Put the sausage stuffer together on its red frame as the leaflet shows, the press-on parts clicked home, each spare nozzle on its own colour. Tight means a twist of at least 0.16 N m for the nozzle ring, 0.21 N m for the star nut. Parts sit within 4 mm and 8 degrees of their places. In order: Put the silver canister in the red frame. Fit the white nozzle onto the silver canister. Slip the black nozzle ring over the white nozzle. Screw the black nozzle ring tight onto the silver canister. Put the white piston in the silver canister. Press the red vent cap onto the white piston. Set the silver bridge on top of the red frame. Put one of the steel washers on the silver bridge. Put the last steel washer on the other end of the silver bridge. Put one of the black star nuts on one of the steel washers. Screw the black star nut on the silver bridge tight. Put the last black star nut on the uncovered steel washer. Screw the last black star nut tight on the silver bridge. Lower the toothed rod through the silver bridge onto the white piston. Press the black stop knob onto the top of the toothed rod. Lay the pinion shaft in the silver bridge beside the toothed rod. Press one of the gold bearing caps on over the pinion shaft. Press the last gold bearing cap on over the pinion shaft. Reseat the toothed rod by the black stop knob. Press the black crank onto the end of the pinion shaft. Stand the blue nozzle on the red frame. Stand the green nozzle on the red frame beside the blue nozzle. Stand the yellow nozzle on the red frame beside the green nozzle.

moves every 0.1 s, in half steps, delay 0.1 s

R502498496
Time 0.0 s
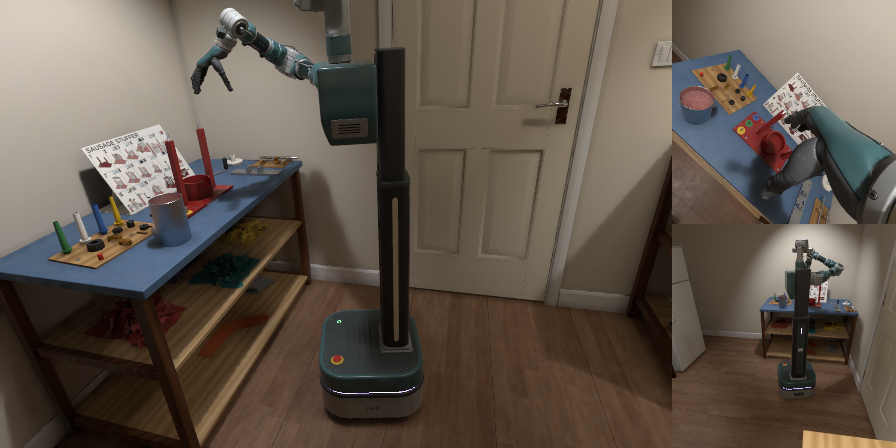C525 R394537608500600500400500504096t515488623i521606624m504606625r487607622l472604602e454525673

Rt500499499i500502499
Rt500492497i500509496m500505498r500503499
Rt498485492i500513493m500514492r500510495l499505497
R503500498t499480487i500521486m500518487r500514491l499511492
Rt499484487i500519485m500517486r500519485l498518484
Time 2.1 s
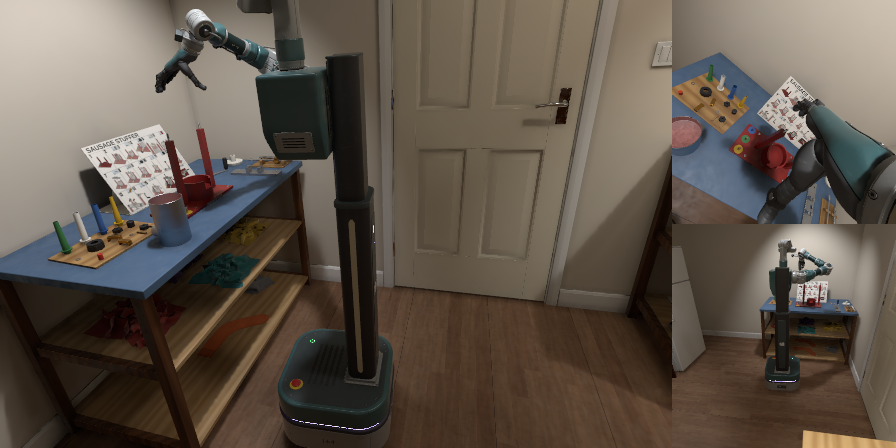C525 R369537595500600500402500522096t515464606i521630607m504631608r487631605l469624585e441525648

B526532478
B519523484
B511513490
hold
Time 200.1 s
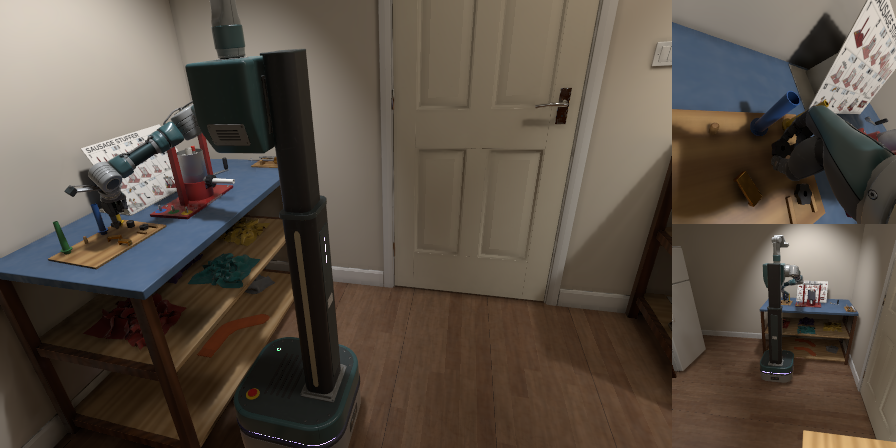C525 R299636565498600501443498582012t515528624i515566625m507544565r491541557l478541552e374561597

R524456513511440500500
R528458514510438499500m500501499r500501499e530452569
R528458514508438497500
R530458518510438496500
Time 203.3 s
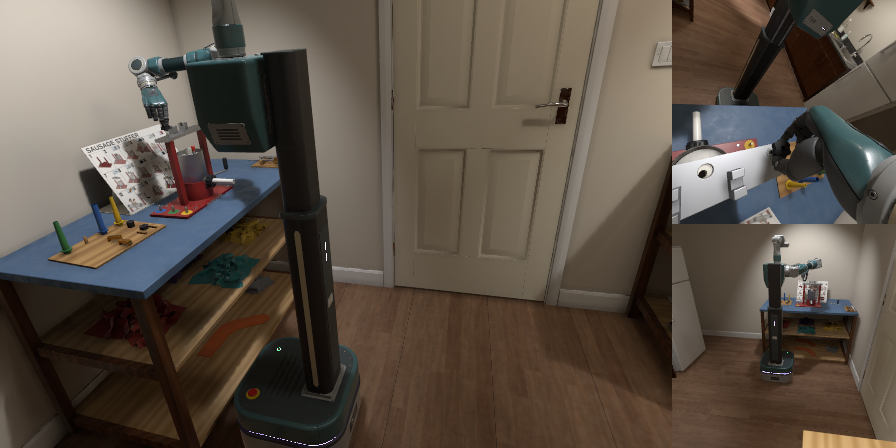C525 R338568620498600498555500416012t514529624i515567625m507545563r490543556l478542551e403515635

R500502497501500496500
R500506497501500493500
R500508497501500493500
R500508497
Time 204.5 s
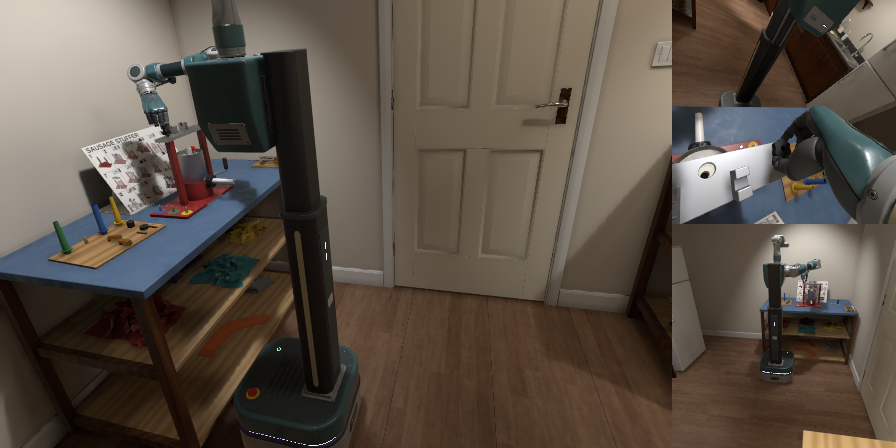C525 R338572620503600499555498416012t514529624i515567625m507545563r490543556l478542551e400518634

R503498497
hold
hold
hold
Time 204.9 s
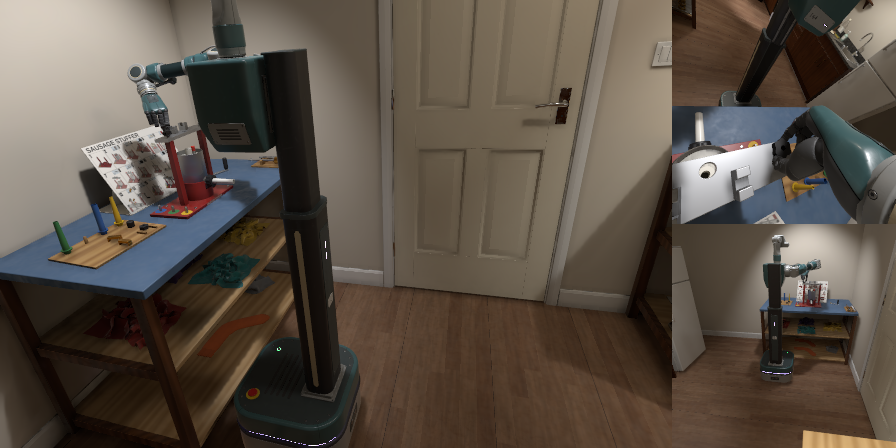C525 R338573620502600499555498416012t514529624i515567625m507545563r490543556l478542551e400518634

hold
hold
R500500497500526500500
R500500497500556500500t503519494i504480494
R503500497499582501500t502520493i503479493e564502535
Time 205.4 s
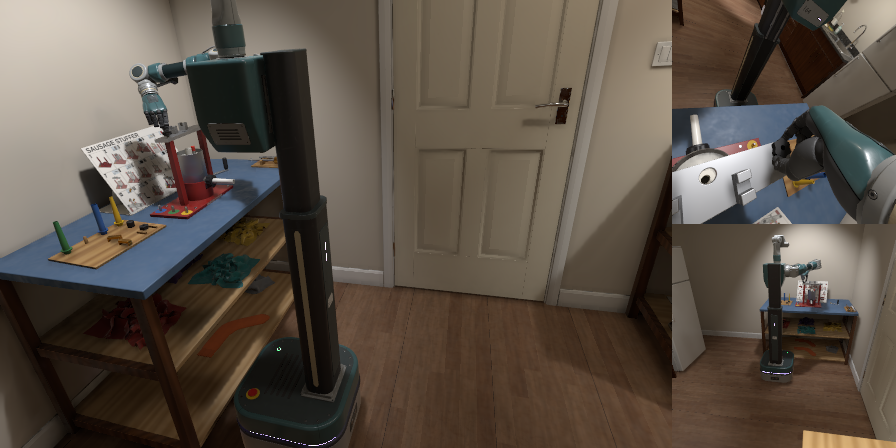C525 R338573620503600499544498410012t514529624i515567625m507545563r490543556l478542551e401518634

R503500497500596500500i503479493
R503500497500604500500
R501500499501606501500t503520494e602500533
R503500497500606503500
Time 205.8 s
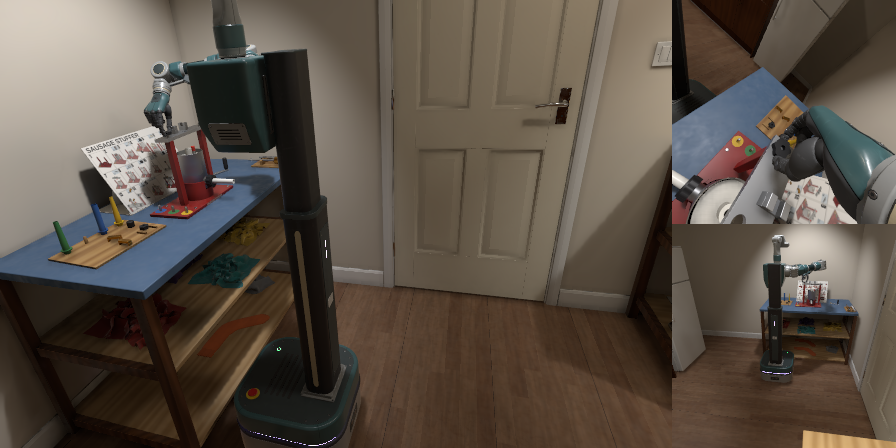C525 R338572620502600497475498403012t514529624i515567625m507545563r490543556l478542551e418519642

R503500497500602503500
R503500497499596501500e576500511
R503500497500588500500
R501500496500582500500
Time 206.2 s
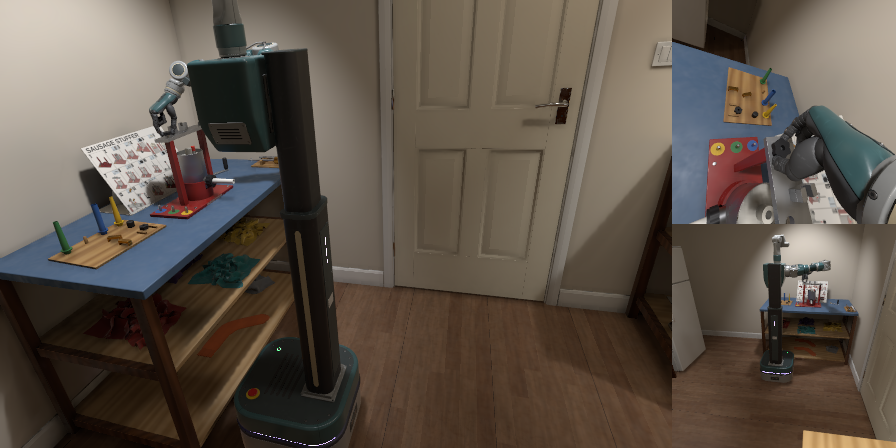C525 R338572620499600496418497444012t515529624i516566625m507545563r490543556l478542551e437518646

R501500496500578500500
R501500496500576500500
R501500496500578500500e503502500
R501500496501580501500
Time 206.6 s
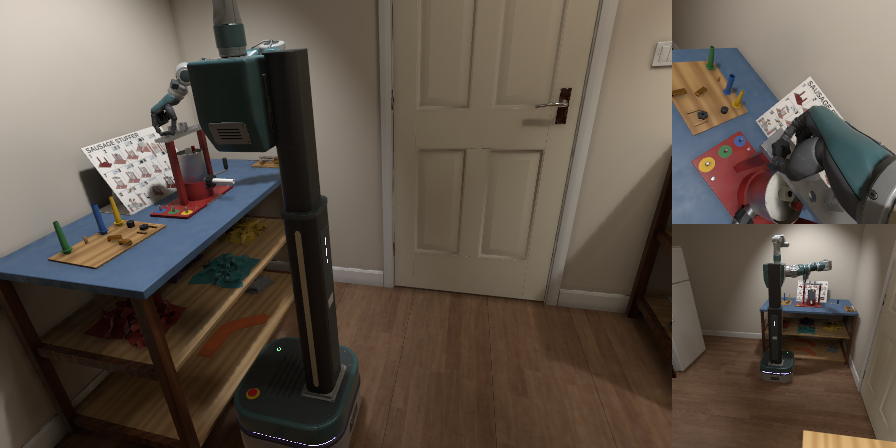C525 R339572620497600496400497496012t514529624i516566625m507545563r490543556l478542551e443517646

R501500496500582500500
R500500497501592499500
R500500497501600499500
R500500497501606499500e405464477
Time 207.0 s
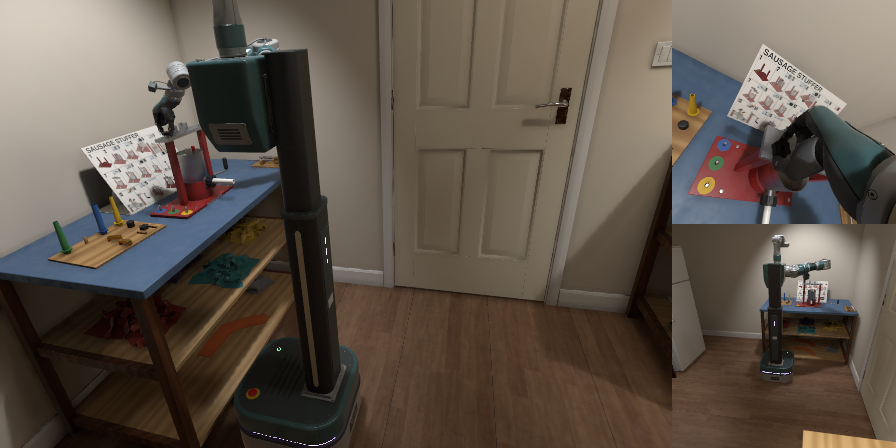C525 R339573620496600497417498556012t514529624i516566625m507545563r490543556l478542551e437515646

R500500497501606499500
R500500497501606499500e395472461
R500500497501602499500t505521493
R500500497503590497500
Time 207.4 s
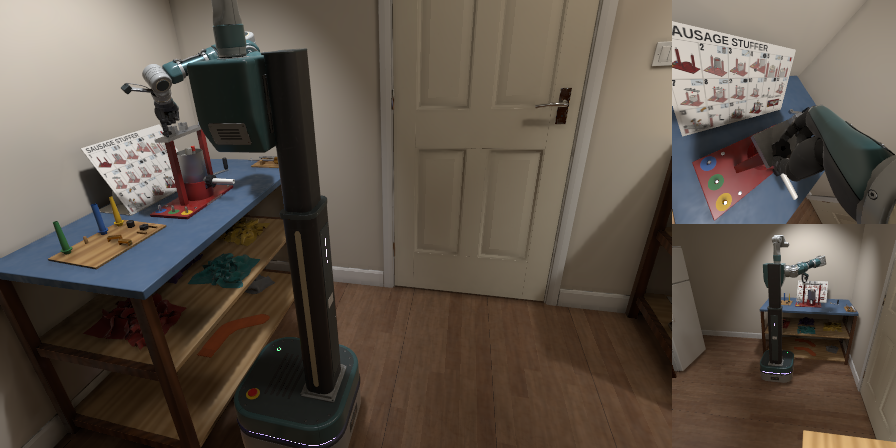C525 R338573620495600500478499598012t514528624i515566625m507545563r490543556l478542551e418509640

R500500497500570497500t504515496i502486496e440494469
R500500497500540497500t500504499i500496499
R501498499t499499500i500501500
R501500499499500499500t500499500i500501500
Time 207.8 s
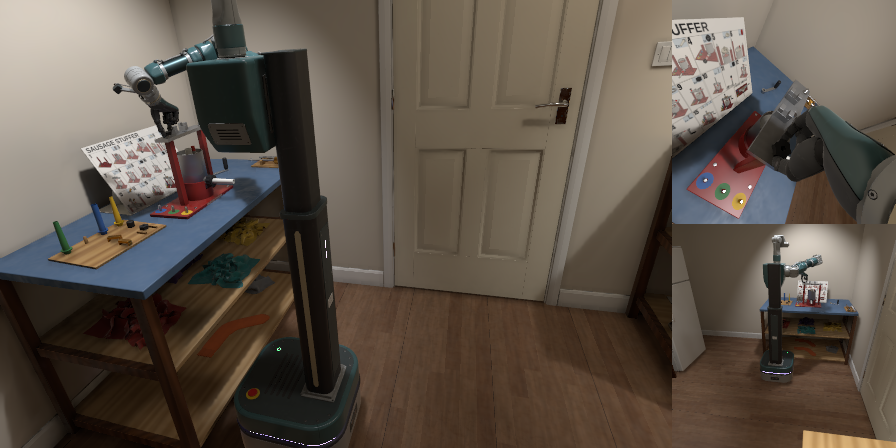C525 R338573620496600502519499598014t513527624i515567625m507545563r490543556l478542551e405507634

R503500497500490500500t501499500i501502500
R503498497500466500500t501498500i501502500
R503498497500438497500t501493500i500506500m500499502r500499502l500499501
R504498499499414499500i499504500m500499506r500498504l501498503
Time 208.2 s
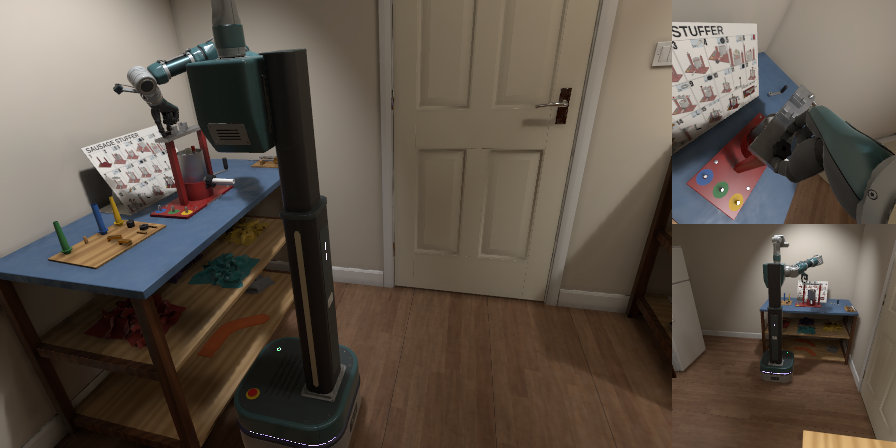C525 R338573620496600501502499600017t514525624i516569625m507545563r490543556l478542551e408507635

R503498497500398500500t501496500i499503500m500498507l501497504e595516540
R503498497500390500500m499499507r500499506l501499505
R503500497500390500500m499500506
R501500499500396500500r500500504l500500502e596536525
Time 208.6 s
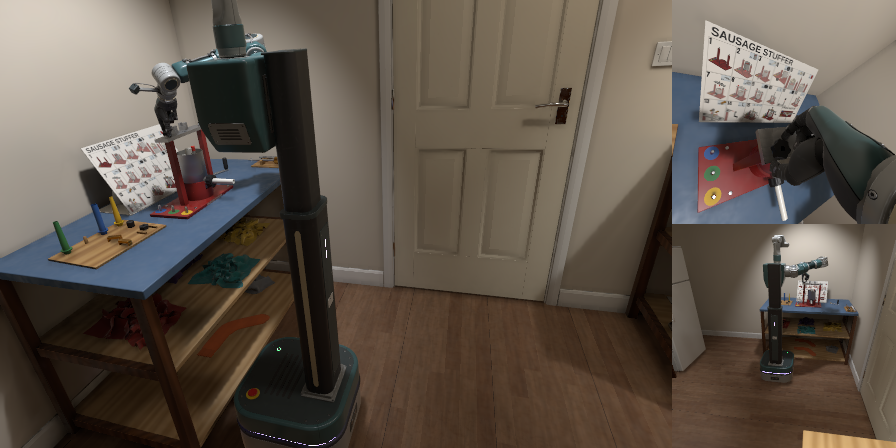C525 R339573620497600499434499575024t515520624i515573625m506543571r490541562l479539556e425510643

R501498499499400501500l500500502
R500498497499408501500r500500502
R500498497499416501500l500500502
R499498499499420501500m500500501
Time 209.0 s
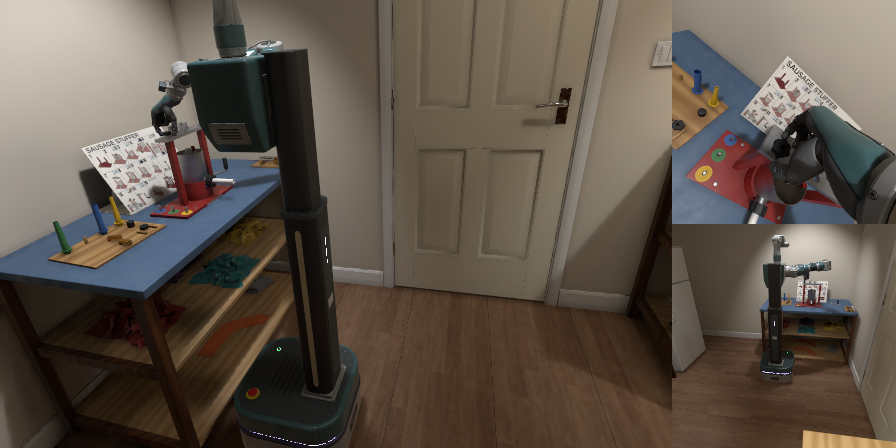C525 R339573620498600498401498515024t515520624i515574625m506544573r490541565l479539559e441517646

R499498499499422501500
R500498500499424501500
R501498499500422500500
R500498497501416501500
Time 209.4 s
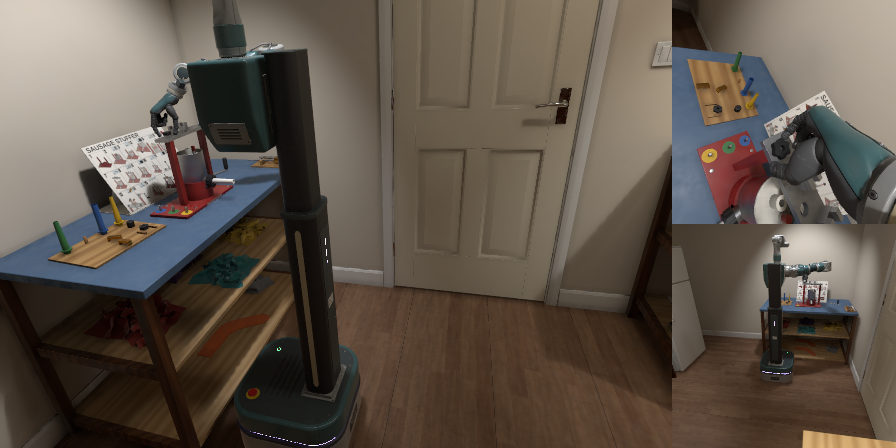C525 R338573621499600498408498460024t515520624i515574625m506543574r490541565l478539560e441520647

R501498496501410501500
R501500496500402500500
R500498497500394500500
R499498496500390500500
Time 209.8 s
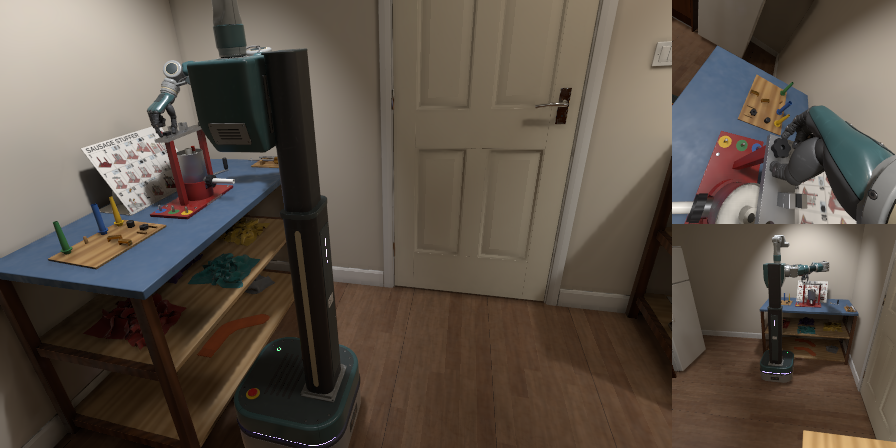C525 R338573621499600498454498411024t515520624i515574625m506543574r490541565l478539560e430521646

R501498496501390501500e395498467
R501500496501388501500
R501498496503388500500t500501500
R504500496501400499500t500505500i500496500e419498457
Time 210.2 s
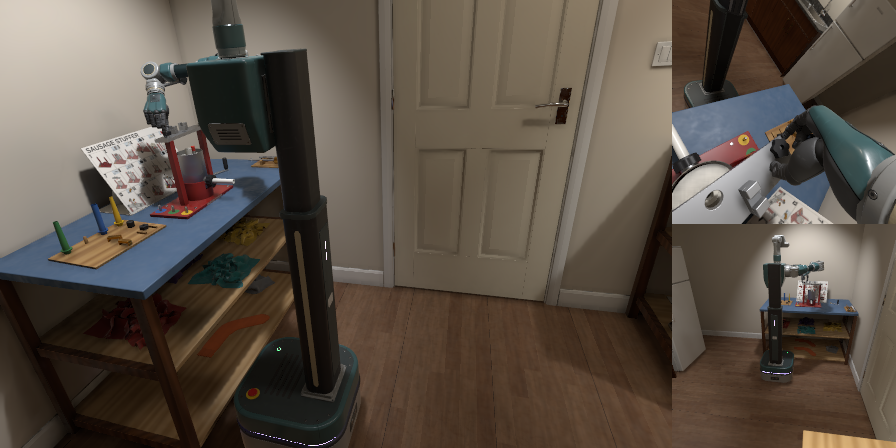C525 R338573620498600498532499405024t515520624i515574625m506543574r490541565l478539560e410521639

R503498497501416499500
R503496500503446500500t500504500i500496500
Rt500504500i500496500
R504498499503496500500t500504500i500496500
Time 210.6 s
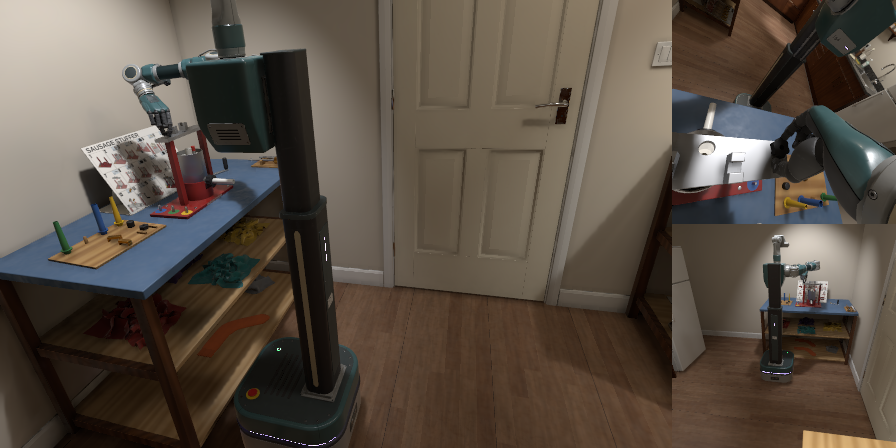C525 R338573620498600498574500433017t515525624i515570625m506543574r490541565l478539560e398521633

R503500497t500504500i500496500
Rt500501500i500495500
Rt501505499i501494499
Rt502513496i502487496m500500497r500500498l501500497
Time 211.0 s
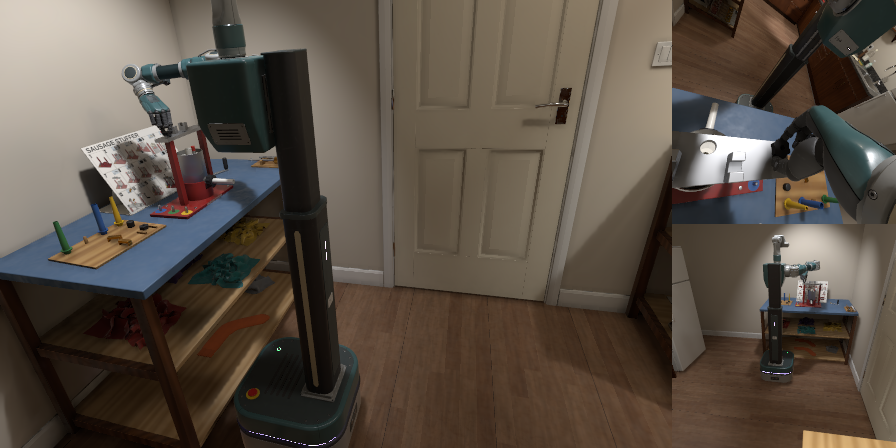C525 R338573620499600499574500433014t515527624i515568626m506543574r490541565l478539560e398521632

Rt502521493i503480493r500500497
Rm500500497
R503500497t501520494i502479493m500500497r500500497l501500497
Rm500500497r500500497
Rm500500497
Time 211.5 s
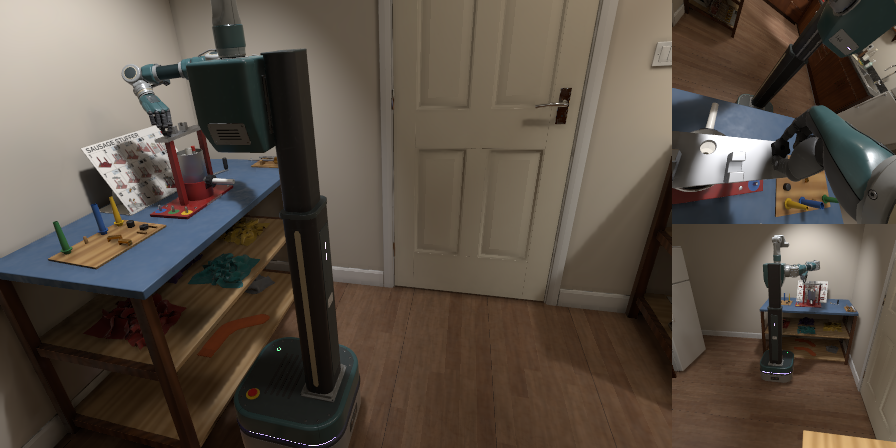C525 R338573620499600499574500433011t515529624i515566625m506544570r490541562l479539556e398521632

R500500497500508500500m500500497r500500497l500500498
R500500497500534500500
R501500499500564500500m500500497r500501497l500501498e537502522
R501500499500590500500
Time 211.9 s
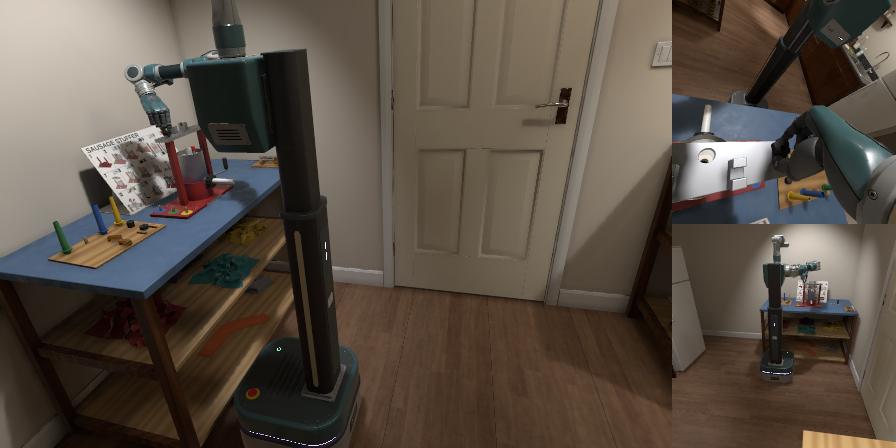C525 R338573620499600499562500422011t515529624i515566625m506544566r491540559l479539553e399521633

R501500499501604501500m500500497l500501499
R501500499501610501500m500501498r499501499l500501499e594502542
R501500499500612500500
R501500499499612501500
